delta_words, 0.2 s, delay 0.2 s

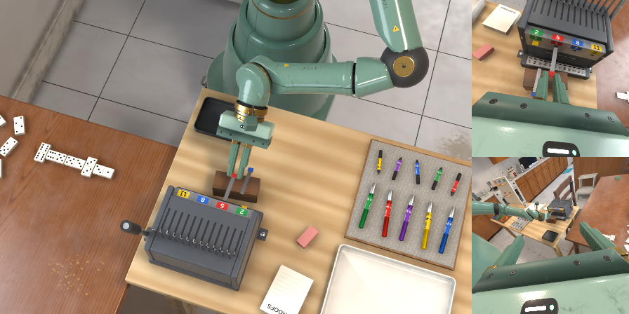R -257 978 984, 35 33 -88, -94 9 -34, 110. L -25 1277 544, -24 65 -72, -95 1 32, 11. Camera 1361, -2 91 41, 100 2 0

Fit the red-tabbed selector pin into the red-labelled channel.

R right 0 L left 3 down 4 near 8 tipaway 0 close 11
